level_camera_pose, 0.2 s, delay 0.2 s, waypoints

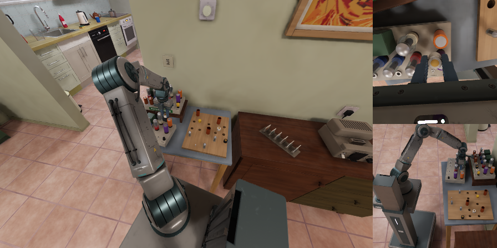R -137 598 642, 0 100 0, 94 0 -35, 24. Base. Head -67 47. Camera 772, 0 73 68, 100 0 0
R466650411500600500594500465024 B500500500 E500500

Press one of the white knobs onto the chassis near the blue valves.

R443649400500600500593500464000
